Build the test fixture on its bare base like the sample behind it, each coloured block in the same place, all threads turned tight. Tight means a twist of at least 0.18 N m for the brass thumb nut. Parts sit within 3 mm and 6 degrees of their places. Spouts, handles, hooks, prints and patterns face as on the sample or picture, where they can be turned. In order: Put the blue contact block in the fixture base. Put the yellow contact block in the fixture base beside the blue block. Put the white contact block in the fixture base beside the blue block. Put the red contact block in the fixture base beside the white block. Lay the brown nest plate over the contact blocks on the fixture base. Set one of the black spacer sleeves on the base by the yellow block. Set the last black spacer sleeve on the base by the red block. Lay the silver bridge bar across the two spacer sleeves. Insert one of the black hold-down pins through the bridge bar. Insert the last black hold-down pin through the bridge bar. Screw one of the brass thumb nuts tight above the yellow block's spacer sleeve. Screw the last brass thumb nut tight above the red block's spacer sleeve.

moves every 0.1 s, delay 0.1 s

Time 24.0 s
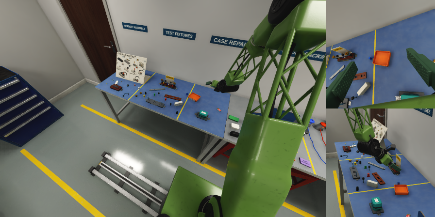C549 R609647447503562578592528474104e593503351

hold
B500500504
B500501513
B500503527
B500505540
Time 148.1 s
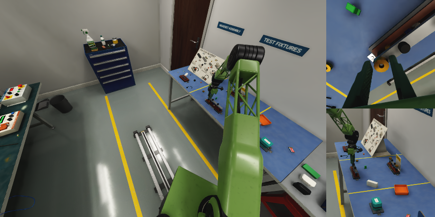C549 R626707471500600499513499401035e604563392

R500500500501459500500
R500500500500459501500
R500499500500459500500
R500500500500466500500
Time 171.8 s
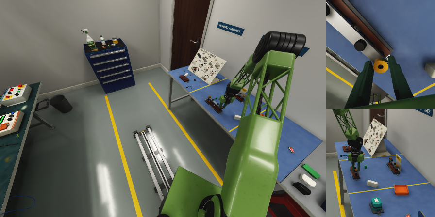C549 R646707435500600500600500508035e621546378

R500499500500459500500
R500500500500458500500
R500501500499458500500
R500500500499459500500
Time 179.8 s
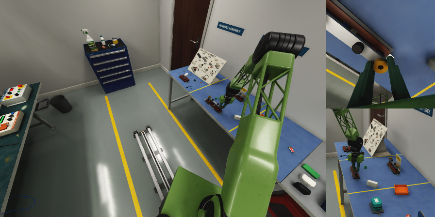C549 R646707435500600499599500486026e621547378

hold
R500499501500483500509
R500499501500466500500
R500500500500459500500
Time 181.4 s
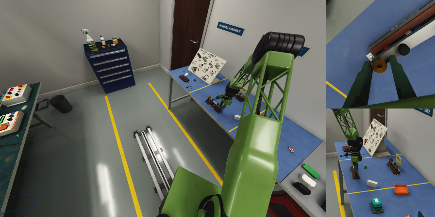C549 R646707435501600499480501598035e621547378

R500500500500459500500
R500500500500458501500
R500500499500458501500
R500500500500459500500
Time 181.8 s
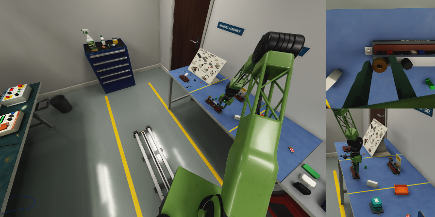C549 R646707435501600499427501568035e621546378

R500500500499459500500
R500500500499459500500
R500500500500459500500
R500500500500459500500
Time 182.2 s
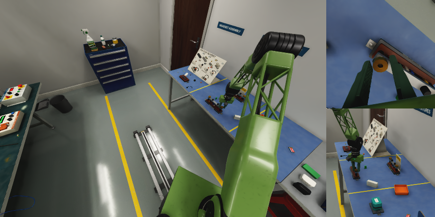C549 R646707435501600499401501514035e621546378

R500500500500458500500
R500500500500458501500
R500500500500459501500
R500500500500459500500
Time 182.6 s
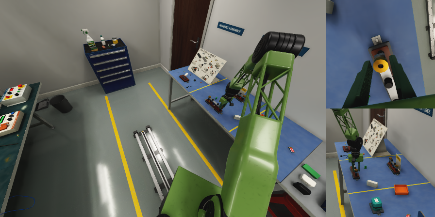C549 R646707435501600500412500453035e621546378

R500500500500459500500
R500500500500459500500
R501500500500459500500
R500500500500458500500
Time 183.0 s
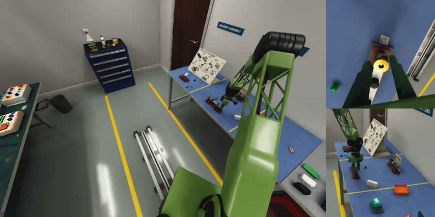C549 R646707435500600500455500411035e621546378

R500500500500458500500
R500500500499459500500
R500500500499459500500
R500500500500459500500
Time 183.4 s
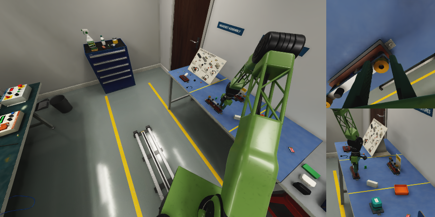C549 R646707435501600500515500401035e621546378

R500500500500459501500
R500500500500459501500
R500500500500465500500
R500500500500481500500
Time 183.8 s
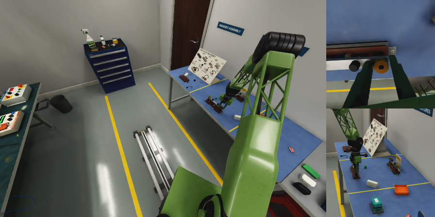C549 R646707435500600499569500428035e621546378

R500500500500494500500
hold
hold
R500500500500502500488
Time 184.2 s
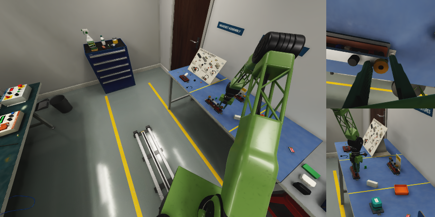C549 R646707435500600500581500441035e621546378

R500500500500506500500
R500500500500520500500
R500500500500533500500
R500499501500540500500
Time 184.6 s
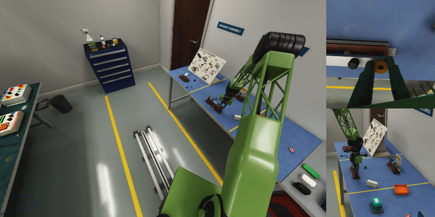C549 R646707435500600500567500426026e621547378

R499499501500541499500
R499499501500541499500
R499499501500541500500
R499499501500542500500
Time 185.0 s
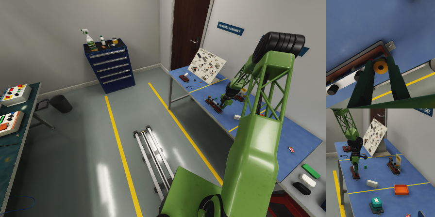C549 R646707434500600499513499401025e621546378

R499499501500542500500
R499499502501541499500
R499499502501541499500
R499499502500541500500
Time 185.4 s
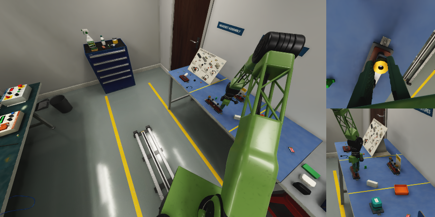C548 R646707434501600499453500412026e621546378

R499500502500542500500
R499500502501542500500
R499500503501541500500
R500500503501541499500
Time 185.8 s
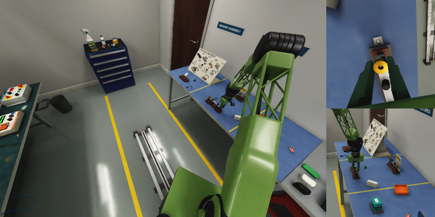C548 R646707434500600499410500456025e621547378

R500500503501541499500
R500500503501541499500
R500500503501542499500
R500500503501542499500
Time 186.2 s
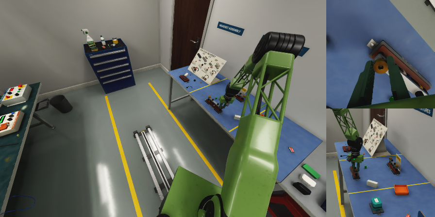C548 R646707434500600499401501516025e621547378

R501500503501541499500
R501500503501541499500
R501500503501541499500
R501500503501541499500
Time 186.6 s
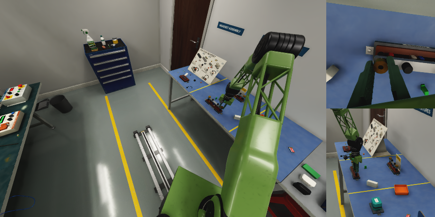C548 R646707434500600499429501570025e621547378

R501500502500542499500
R501500502500542499500
R501500502501541499500
R501500502501541499500
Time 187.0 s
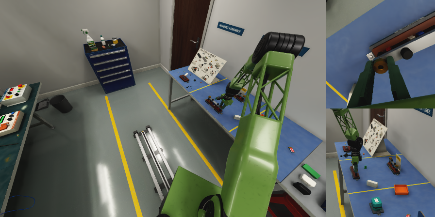C549 R646707434500600499483501599025e621547378

R501500502500541499500
R501500502500542499500
R501500501500542499500
R501499501501541499500
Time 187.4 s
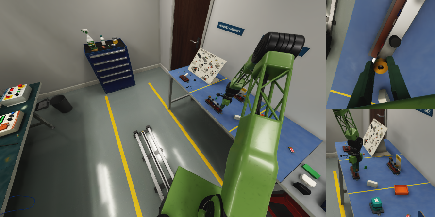C549 R646707434500600499543501590025e621547378

R501499501501541499500
R501500501500541499500
R501500501500542499500
R501500501500542499500
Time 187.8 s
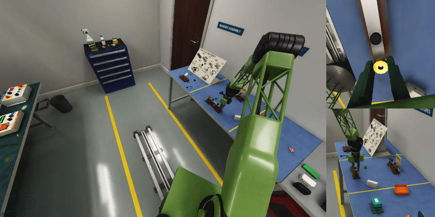C549 R646707435500600499587501549025e621547378

R501500501500541499500
R501500500501541499500
R501500500501532499500
R500500500500516499500
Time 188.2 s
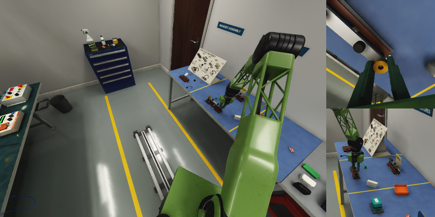C549 R646707435500600500600500490025e621547378

hold
hold
R500499500500482500509
R500499500500465500500
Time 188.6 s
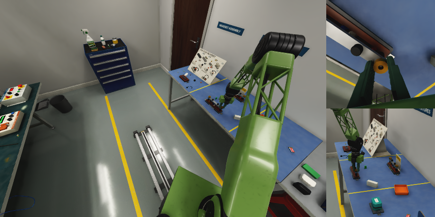C549 R646707435500600500599500485025e621547378

R500500500500459500500
R500500500500459500500
R500500500500458500500
R500500500500458500500
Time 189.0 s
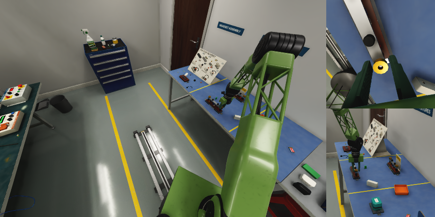C549 R646707435500600500590500544035e621547378

R500500500500459500500
R500500500499459500500
R500500500499459500500
R500501500500459500500
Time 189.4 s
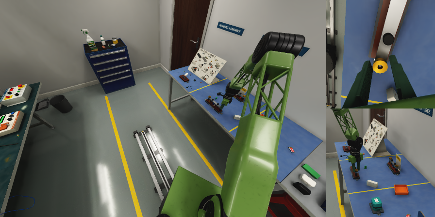C548 R646707435500600499547501588035e621547378

R501500500500459500500
R500499500500458501500
R500500500500458501500
R500501500500459500500
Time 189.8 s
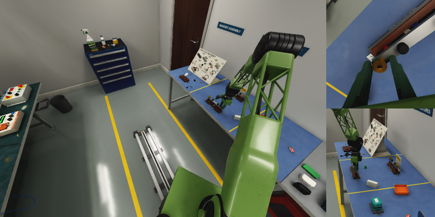C549 R646707435500600499487501599035e621547378

R500500500500459500500
R500500500500459500500
R501500500500459500500
R500500500499459500500
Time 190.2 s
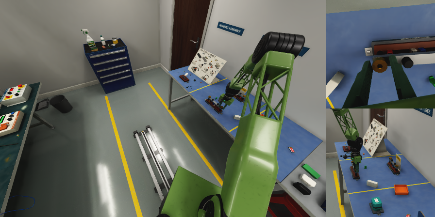C549 R646707435501600500432501573035e621547378

R500500500499458500500
R500500500500458500500
R500500500500459501500
R500500500500459501500
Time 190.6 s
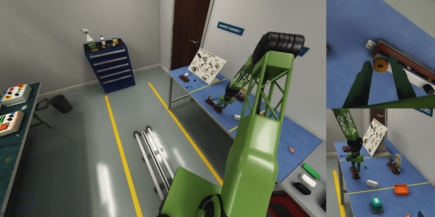C549 R646707435501600500402501520035e621547378

R500500500500459500500
R500500500500459500500
R500500500500459500500
R500500500500458500500
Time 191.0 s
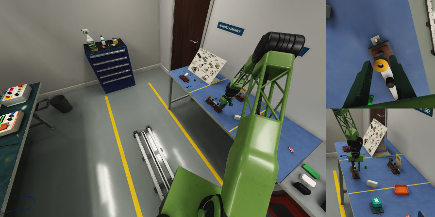C548 R646707435501600500408500460035e621547378

R500499500500458500500
R500500500499459500500
R500501500499459500500
R500500500500459500500
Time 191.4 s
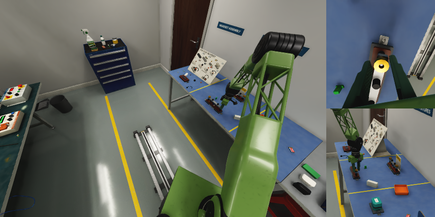C549 R646707435501600499449500414035e621547378

R500499500500459500500
R500500500500459501500
R500501500500458501500
R500500500500458500500
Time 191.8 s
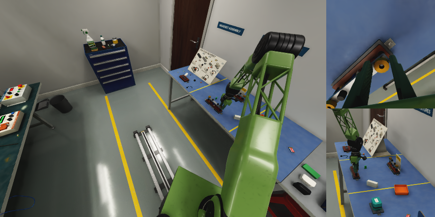C549 R646707435500600500508500400035e621547378

R500500500500459500500
R500500500500459500500
R500500500500459500500
R499500500500467500500
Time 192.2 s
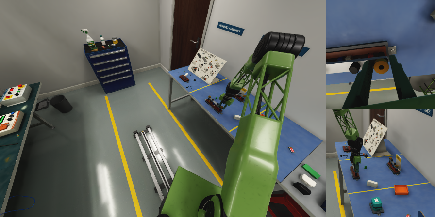C549 R646707435500600500564500423035e621547378

R500500500500483500500
R501500500500495500500
hold
hold
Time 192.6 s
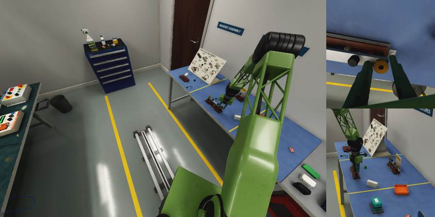C549 R646707435500600500580500440035e621547378

R500500500500502500466
R500500500500504500500
R500500500500509500500
R500500500500515500500
R499500500500526500500
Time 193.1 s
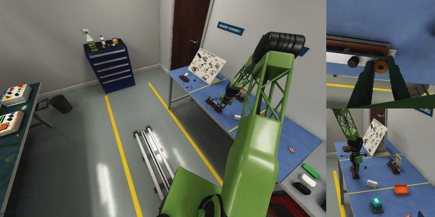C549 R646707435500600500576500435026e621547378

R499500500500536500500
R499500500500540500500
R499500501500541500500
R499500501500541500500
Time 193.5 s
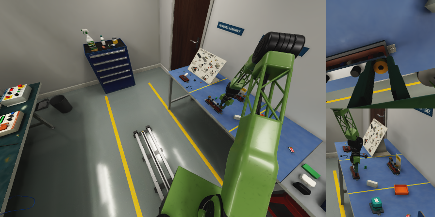C549 R646707435500600500538499407025e621547378

R499500501500541500500
R499500501500541499500
R499500501500541499500
R499500502501541500500
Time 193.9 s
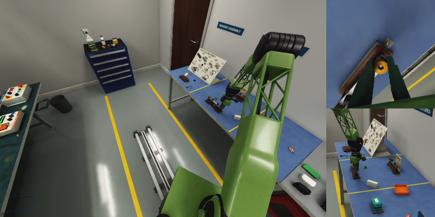C548 R646707434500600499478499402025e621547378

R499500502501541500500
R499500502501541499500
R499500503501541499500
R499500503501541499500
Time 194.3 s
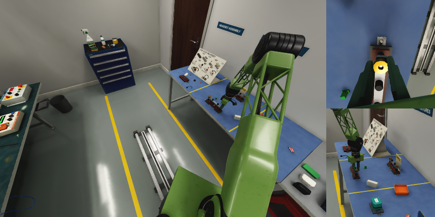C548 R646707434500600499426499432025e621547378

R500500503501541499500
R500500503501541499500
R500500503501542499500
R500500503500542498500
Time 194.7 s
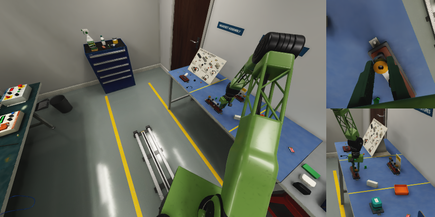C548 R646707434500600499401500486025e621547378

R500500503500541498500
R501500503501541498500
R501500503501541498500
R501500503500541499500
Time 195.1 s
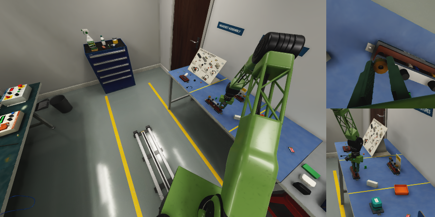C548 R646707434500600499411500546025e621547378

R501500503500541499500
R501500503500541499500
R501500503500541499500
R502500502500541498500
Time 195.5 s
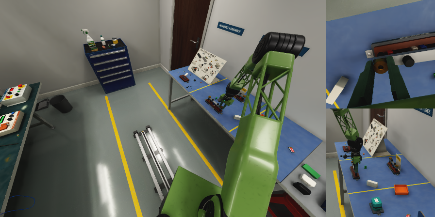C548 R646707434499600499453500588025e621547378

R502500502500541498500
R502500502500541499500
R501500502500541499500
R502500501500541499500
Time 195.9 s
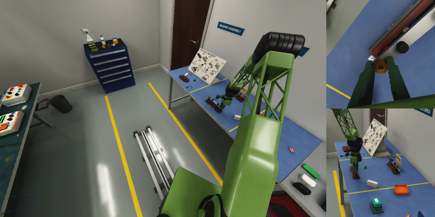C548 R646707434500600500512500599025e621547378

R502500501500542499500
R502500501500542499500
R501500501500541499500
R501500501500541499500
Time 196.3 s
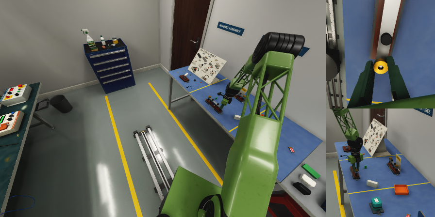C549 R646708435500600499567500574025e621547378

R501500500500541499500
R501500500500539499500
R501500500500526499500
hold
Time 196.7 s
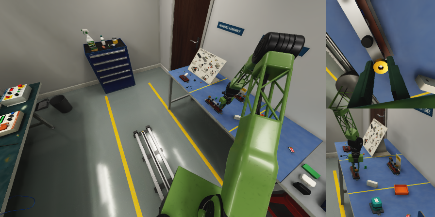C549 R646708435500600500597500524025e621547378

hold
R501500500500501499500
hold
R501500500500501499510
R500500500500501499509
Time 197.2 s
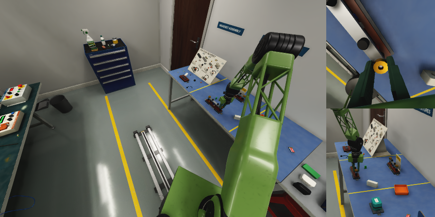C549 R646708435500600500599500515025e621547378

hold
R500500500
hold
hold
hold
